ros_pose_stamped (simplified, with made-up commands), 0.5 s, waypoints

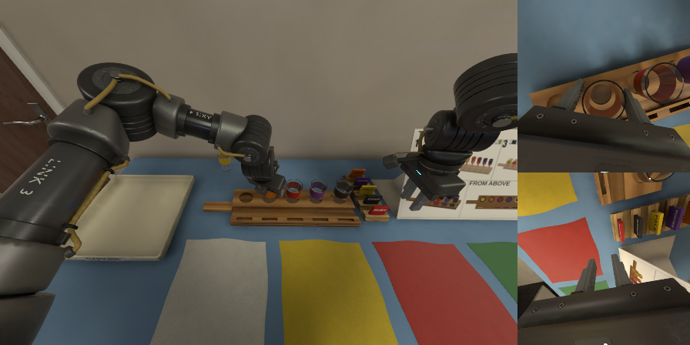R 416 -401 983, 0 -18 -98, 100 -1 0, 28. L 540 -42 883, 37 -20 -91, -48 -88 0, 68. Base. Head 0 43. Camera 133 0 1347, 73 0 -68, 0 -100 0
right_pose: {position: {x: 0.4160, y: -0.4013, z: 0.9828}, orientation: {x: 0.708, y: 0.701, z: -0.063, w: 0.063}}
right_gripper: {position: 0.0282}
left_pose: {position: {x: 0.5397, y: -0.0417, z: 0.8827}, orientation: {x: 0.946, y: -0.242, z: 0.210, w: 0.053}}
left_gripper: {position: 0.0684}
base: {forward: 0.0000, left: 0.0000, turn_left: 0.000}
head: {pan: 0.001, tilt: 0.750}

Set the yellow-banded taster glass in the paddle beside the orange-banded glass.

right_pose: {position: {x: 0.4164, y: -0.4011, z: 0.9825}, orientation: {x: 0.709, y: 0.700, z: -0.061, w: 0.060}}
left_pose: {position: {x: 0.5355, y: -0.0396, z: 0.9189}, orientation: {x: 0.946, y: -0.239, z: 0.212, w: 0.052}}
base: {forward: 0.0000, left: 0.0000, turn_left: 0.001}
head: {pan: -0.002, tilt: 0.750}
